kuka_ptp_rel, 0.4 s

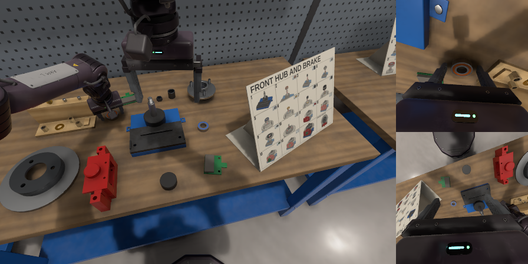R joints 159 -8 -133 90 -27 68 -159, 439 65 329, 0 0 -100, 0 100 0, 110. L joints 93 30 -121 50 -56 4 145, 694 368 17, 29 18 -94, -50 87 1, 72. Torso joints 726. Base. Head 0 50. Camera 133 2 582, 63 0 -77, 0 -100 0

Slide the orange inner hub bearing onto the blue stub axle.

R: PTP_REL {A1 -0.03, A2 -0.04, A3 -0.02, A4 -0.07, A5 0.00, A6 0.03, A7 -0.01}
L: PTP_REL {A1 -0.20, A2 -0.24, A3 0.01, A4 -0.51, A5 0.04, A6 0.25, A7 -0.12}
L: GRIP(32.0)
